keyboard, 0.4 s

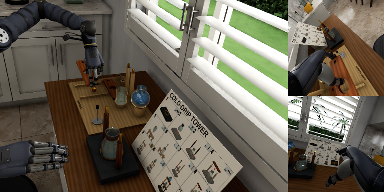R -200 521 469, 48 73 49, 82 -57 5, 96, tips 15 -12 123, 21 106 124, 4 106 125, -13 107 122, -28 104 102. L -188 621 1068, -5 99 11, -42 -12 90, 78, tips 15 -4 124, 23 -98 127, 6 -96 125, -10 -43 56, -21 -40 55. Base. Camera 1562, 6 55 84, 99 -10 0

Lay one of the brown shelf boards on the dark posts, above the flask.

L> d28 r53 s64 k1 l1 x15
